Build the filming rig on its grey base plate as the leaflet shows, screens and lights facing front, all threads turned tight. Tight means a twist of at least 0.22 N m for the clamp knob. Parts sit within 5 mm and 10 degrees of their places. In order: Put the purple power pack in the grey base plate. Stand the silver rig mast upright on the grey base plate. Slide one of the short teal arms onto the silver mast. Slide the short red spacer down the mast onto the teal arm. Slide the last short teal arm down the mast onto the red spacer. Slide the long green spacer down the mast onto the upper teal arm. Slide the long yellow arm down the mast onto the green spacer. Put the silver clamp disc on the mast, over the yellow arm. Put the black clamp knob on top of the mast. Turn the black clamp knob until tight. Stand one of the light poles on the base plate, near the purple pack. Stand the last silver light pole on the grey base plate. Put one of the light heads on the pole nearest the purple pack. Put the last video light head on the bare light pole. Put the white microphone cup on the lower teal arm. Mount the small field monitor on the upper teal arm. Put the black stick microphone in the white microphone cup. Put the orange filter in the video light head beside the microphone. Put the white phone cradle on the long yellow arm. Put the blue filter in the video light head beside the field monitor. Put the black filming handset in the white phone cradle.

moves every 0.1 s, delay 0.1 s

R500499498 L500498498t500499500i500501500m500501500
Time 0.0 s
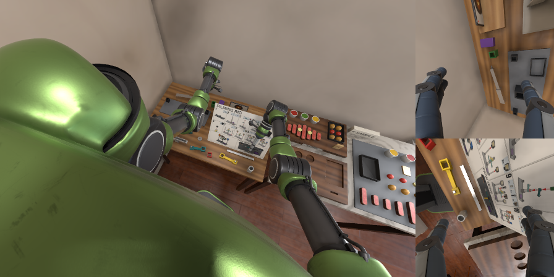C564 R571703348500600500559500581126t500425646i512574647m488574647e564622281 L505690434513588546444545430126t500575645i512426647m488426647e480628338

R498499502503499500500 L500497492501503500500t500491500i500509500m500509500
R495500509506498499500 L501495483501507499500t500488500i500512500m500512500
R491501511511496498500 L502491470502512499500t500489500i500511500m500511500
R488501509514494497500 L502487460503516498500t500497500i500502500m500502500
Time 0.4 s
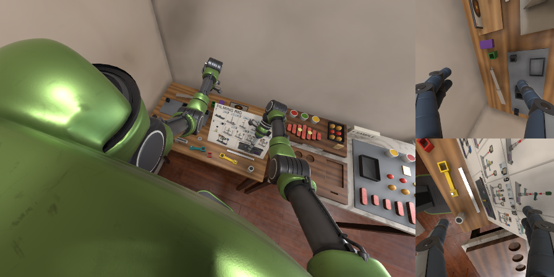C564 R570703349500600503558498581126t500425646i512574647m488574647e564622280 L505690431515588546442545432117t500568646i512434647m488434647e480630335

R487501497517492497500 L502485451504519498500t500487502i500509502m500509502
R489500484519490495500 L503484446504522497500t500496500i500503500m500503500
R491499468519489494500 L504483444504523497500t500486501i500512501m500512501
R493498456518487493500 L505483444504524497500t500504499i500499499m500499499
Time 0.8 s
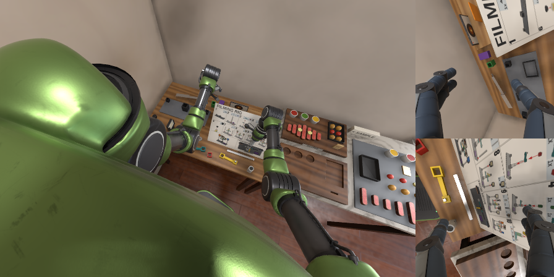C564 R566704350504597524549477584126t500425646i512574647m488574647e559633269 L507684414529585544429550451097t500557647i512442648m488442648e475641320

R495497451516486492500 L504484445504523498500
R496497451515484492500 L504485448504522498500
R496497454513483491500 L503487454503520498500t500503499
R496497457512482491500 L502489462503517498500
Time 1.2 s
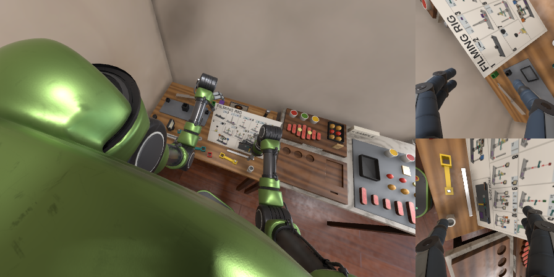C564 R565703337507591541534459585126t500425646i512574647m488574647e554647243 L508680399541582539421554471101t500560646i512442647m488442647e470648304

R497498459511482491500 L502492474502512499500
R497498461510482491500 L501496486
R497499463510481491500 L501498494
R498499465509481491500
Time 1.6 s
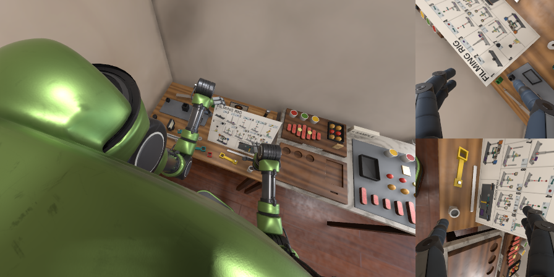C564 R563702321505583556507444583126t500425646i512574647m488574647e551652222 L509677389549580534418556486102t500560646i512441647m488441647e467650296

R498499465509480491500
R498498466509480492500
R497498465508480492500
R497498464508482493500
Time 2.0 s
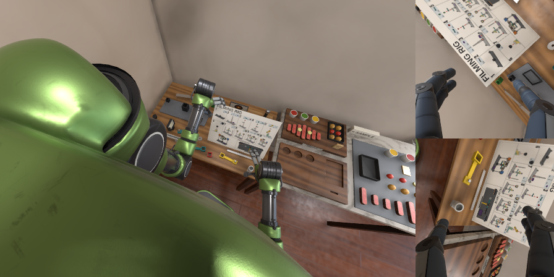C564 R562702310498576565482436575126t500425646i512574647m488574647e548651203 L509677388549580534418556486102t500560646i512441647m488441647e467650295

R497498459507484494500
R497499453505488496500
R498501448503491497500
R499503445502495498500
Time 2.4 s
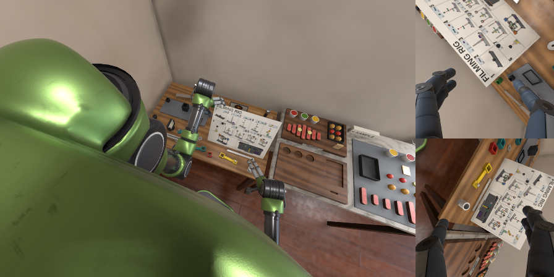C564 R561701296491572569465433565126t500425646i512574647m488574647e545648186 L509677388549580534418556486102t500560646i512441647m488441647e467650296

R501505449
R503506456
R503505470
hold
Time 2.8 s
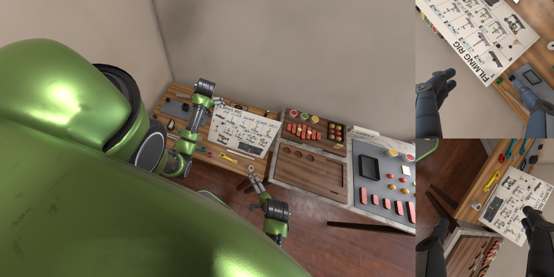C564 R562703280490571570462432563126t500425646i512574647m488574647e538641171 L509677389549580534418556486102t500560646i512441647m488441647e467650296

R500501494
hold
hold
hold
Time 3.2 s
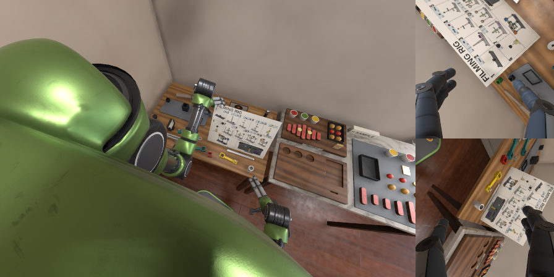C564 R562703277490571570462432563126t500425646i512574647m488574647e535639168 L509677389549580534418555486102t500560646i512441647m488441647e467650296

hold
hold
L499499498
hold
L499499498
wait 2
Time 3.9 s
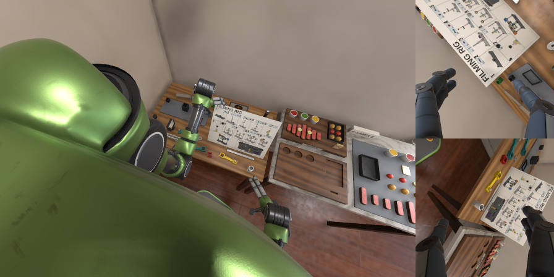C564 R562703277490571570462432563126t500425646i512574647m488574647e536639168 L509677388549580534418555486102t500560646i512441647m488441647e467650296

hold
B501502499
B502509496
R499500499 B504518493
B507528489
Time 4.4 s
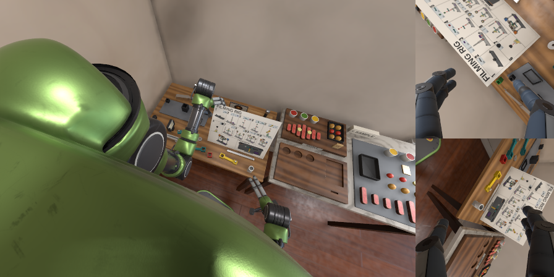C564 R561703278490571570462432563126t500425646i512574647m488574647e535639169 L509676389548581534418555486102t500560646i512441647m488441647e466650296

R496499502 B509536486
L496501504 B511544483
B512550480
B514554477
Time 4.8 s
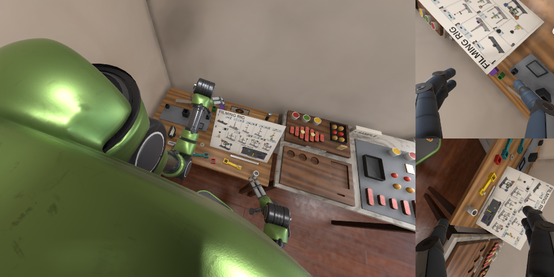C564 R561703277490571570462432563126t500425646i512574647m488574647e538639166 L509676389549580534418555486102t500560646i512441647m488441647e468650294

B515558476
B516561475
R500500500 B516563475
B516563475
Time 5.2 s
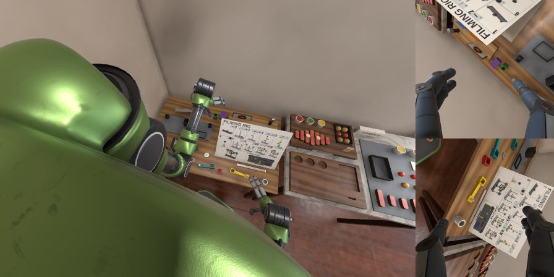C564 R562703277490571570462432563126t500425646i512574647m488574647e538639166 L509676389549580534418555486102t500560646i512441647m488441647e469650293

B515561475
B515559476
B514555477
B513550479
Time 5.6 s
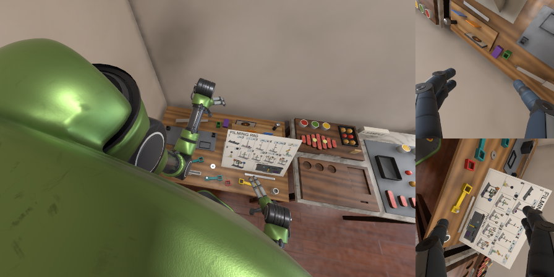C564 R562703277490571570462433563126t500425646i512574647m488574647e536639167 L509677388549580534418556486102t500560646i512441647m488441647e468650295

B511543482
L502498497500500500500 B509537486
B507529489
B505520492
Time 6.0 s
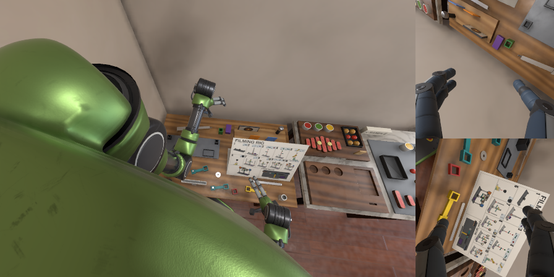C564 R562703276490571570462433563126t500425646i512574647m488574647e537638165 L510677388549581534418556486102t500560646i512441647m488441647e469650293

B502511495
hold
hold
hold
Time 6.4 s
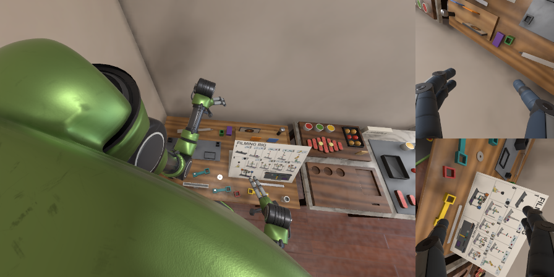C564 R562703276490571570462433563126t500425646i512574647m488574647e536638166 L510676387549581534418556486102t500560646i512441647m488441647e468650295

hold
hold
L498501501
hold
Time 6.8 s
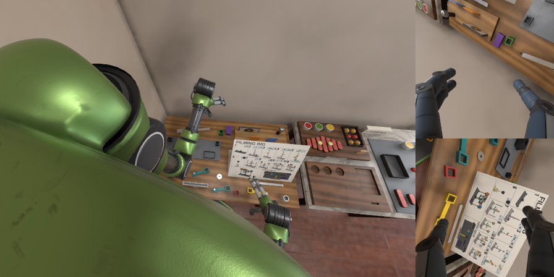C564 R562703277490571570462432563126t500425646i512574647m488574647e535639168 L509676388549581534418556486102t500560646i512441647m488441647e467650296

hold
hold
hold
R500501499 L500501499
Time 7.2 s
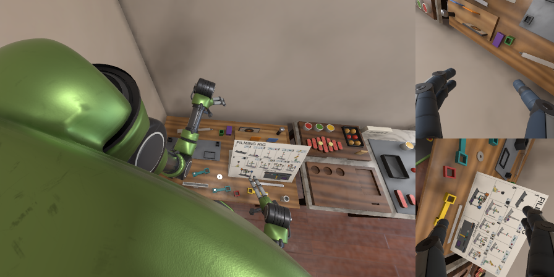C564 R562703277490571570462432563126t500425646i512574647m488574647e536639168 L509677388549580534418556486102t500560646i512441647m488441647e467650296

R500507499e500508500 L500507499e500508500
R499516500e500517500 L499516499e500517500
R499525499e500524500 L499525499e500524499
R499531499e500526501 L499530499e499526499
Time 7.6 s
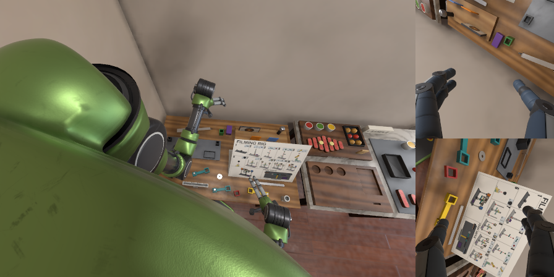C564 R562704277490571570462432563126t500425646i512574647m488574647e535639168 L509677388549581534418556486102t500560646i512441647m488441647e467650296

R500530499e500526501 L500530499e500526499
R500528499e500526501 L500527499e500526499
R500525499e500526500 L500525499e500526500
R499522499e500526499 L499521499e500526501
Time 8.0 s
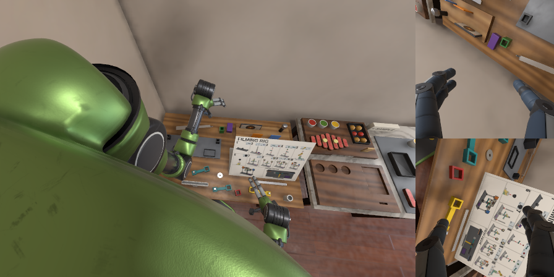C564 R562705277490571570462432563126t500425646i512574647m488574647e535638168 L509678388549581534418556486102t500560646i512441647m488441647e467649295

R499515499e500522499 L499515499e501522502
hold
R500502499
hold
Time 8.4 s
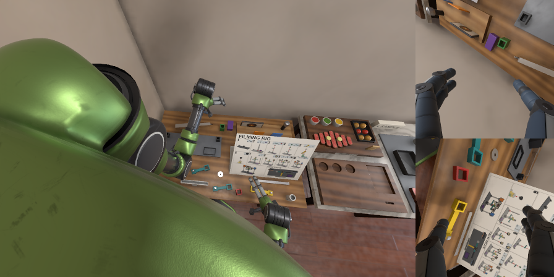C564 R562703277490571570462432563126t500425646i512574647m488574647e535639168 L509677388549580534418556486102t500560646i512441647m488441647e467650296

L500500499
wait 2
L501502500501504501500
L504506500502508502500
L506510501503513504500
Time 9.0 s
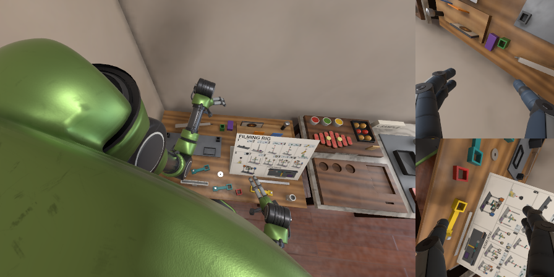C564 R562703277490571570462432563126t500425646i512574647m488574647e535639168 L509677388549581534418555487102t500560646i512441647m488441647e467650296

L508512501504516505500
L509514501505519505500
L510515501506521506500
L511517501506522506500
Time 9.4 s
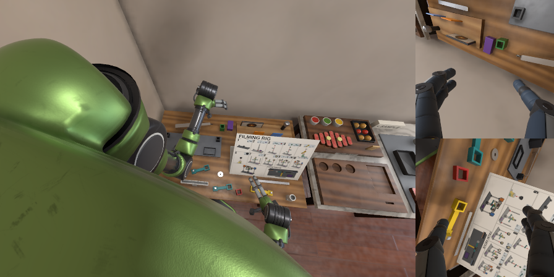C564 R562703277490571570462432563126t500425646i512574647m488574647e535639168 L512681389551582527414551507102t500560646i512441647m488441647e468650296

L511517501506522506500
L511517501506522506500
L511516502506522506500
L511516502506522506500
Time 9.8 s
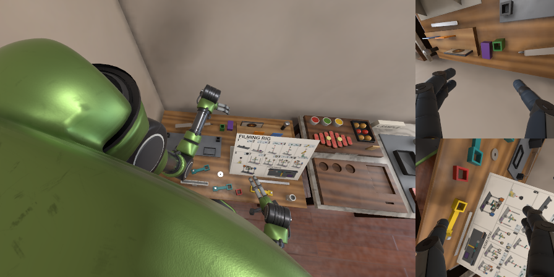C564 R562703277490571570462432563126t500425646i512574647m488574647e535639168 L516688389551584519416543533102t500560646i512441647m488441647e468650296

L511516502505522506500
L511516501506522506500
L511517501506522506500
L511517501506522506500
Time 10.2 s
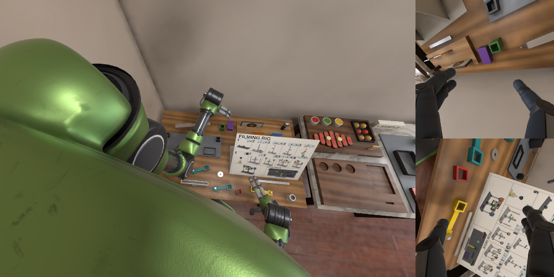C564 R562703277490571570462432563126t500425646i512574647m488574647e535639168 L520693390549586512424535555102t500560646i512441647m488441647e469650297

L511516502506522506500
L512516502506522506500
L512516501506522506500
L511516501506522506500
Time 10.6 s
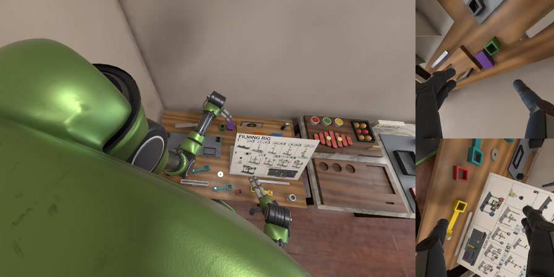C564 R562703277490571570462432563126t500425646i512574647m488574647e535639168 L525700391544590505442524577102t500560646i512441647m488441647e470650298

L511516501506522506500
L511516501506522506500
L512516501505522506500
L512516501505521506500
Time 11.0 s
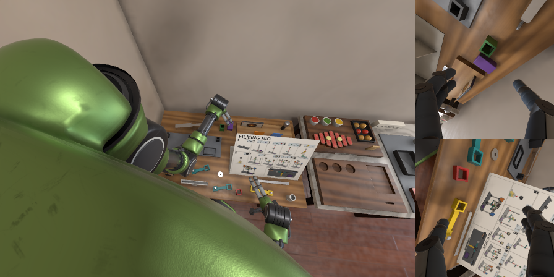C564 R562703277490571570462432563126t500425646i512574647m488574647e535639168 L528705391539592501460516590102t500560646i512441647m488441647e472649299

L511516502506521506500
L511517501506522506500
L511516501506522506500
L511515501506521505500
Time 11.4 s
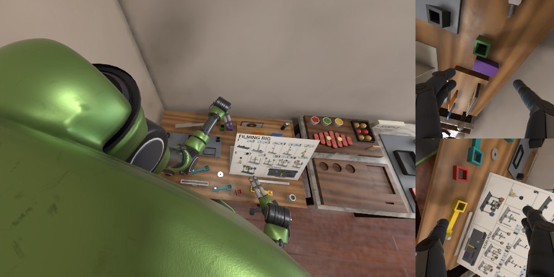C564 R562703277490571570462432563126t500425646i512574647m488574647e535639168 L532711392531595497484508598102t500560646i512441647m488441647e474648302

L510514501505519505500
L509512501504516504500
L507509500503512503500
L504505500502508502500
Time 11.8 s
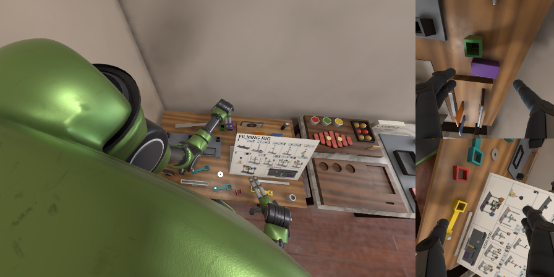C564 R562703277490571570462432563126t500425646i512574647m488574647e535639168 L536716392524597496507502600102t500560646i512441647m488441647e476647304

L501503499501505501500
hold
hold
hold
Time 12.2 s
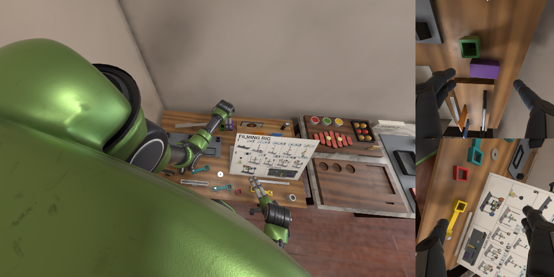C564 R562703277490571570462432563126t500425646i512574647m488574647e535639168 L537718393522597496515500599102t500560646i512441647m488441647e477647305

hold
L500499499
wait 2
L502510499t500495500i500504500m500504500
L504520498501500500500
L505526497
L505525498t500495500i500504500m500504500
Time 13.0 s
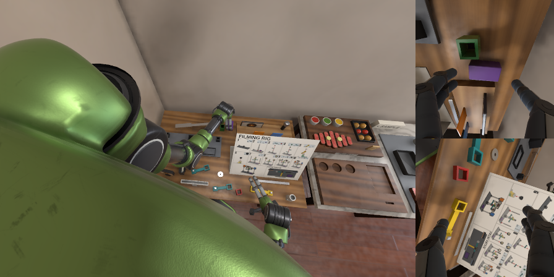C564 R562703277490571570462432563126t500425646i512574647m488574647e535639168 L537722392522597496515500599095t500557646i512444647m488444647e477647306

L504520498t500495500i500504500m500504500
L502515498t500495500i500504500m500504500
L501509499t500495500i500504500m500504500
Lt500495500i500504500m500504500
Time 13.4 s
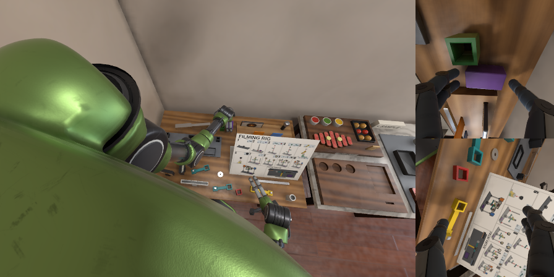C564 R562703277490571570462432563126t500425646i512574647m488574647e535639167 L539729392522597497515500599086t500551646i512448647m488448647e479646308

L500502500t500495500i500504500m500504500
Lt500495500i500504500m500504500
Lt500495500i500504500m500504500
Lt500495500i500504500m500504500
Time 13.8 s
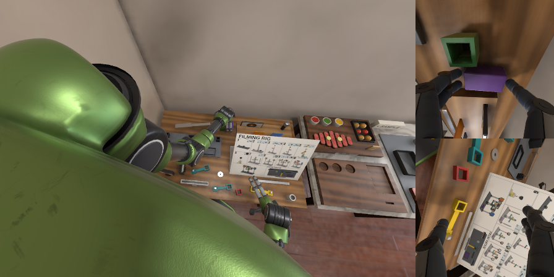C564 R562703277490571570462432563126t500425646i512574647m488574647e535639168 L539730392522597497515500599076t500546646i512452647m488452647e480645309

Lt500495500i500505500m500505500
Lt500495500i500505500m500505500
Lt500501500i500505500m500505500
Lt500499500i500501500m500501500
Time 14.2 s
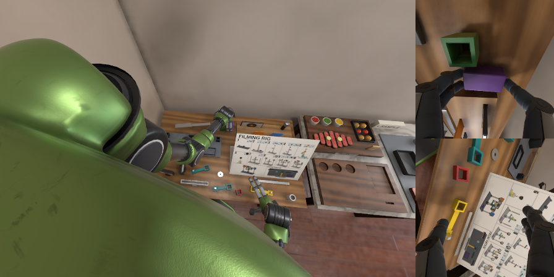C564 R562703277490571570462432563126t500425646i512574647m488574647e535639167 L539730392522597497515500599068t500541646i512457647m488457647e480645308

Lt500488498i500508499m500508499
Lt500476495i500515498m500515498
Lt500470493i500521497m500521497
Lt500472493i500521497m500521497
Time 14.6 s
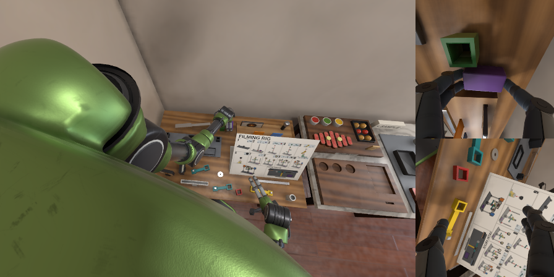C564 R562703277490571570462432563126t500425646i512574647m488574647e535638167 L539730392522597497515500599065t500539645i512458647m488458647e480645308

Lt500471493i500524496m500524496
L500497499
L500491499
L499484499
L498477497500498500500
L497472495500496500500
